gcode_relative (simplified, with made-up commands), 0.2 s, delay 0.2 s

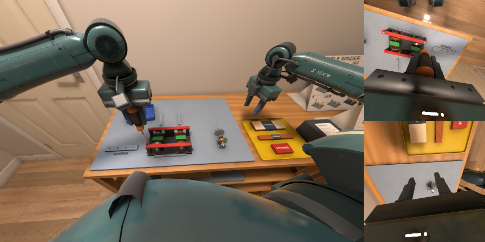R 389 -430 158, 0 0 -100, -100 8 0, 50. L 390 25 228, 0 0 -100, 23 97 0, 29. Base. Head -18 47. Camera 105 -24 498, 65 -21 -73, -31 -95 0

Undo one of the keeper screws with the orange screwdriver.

T2 G91 G1 X-0.1 Y-0.1 Z-3.9 A0.0 B0.0 C-0.2 S0.0
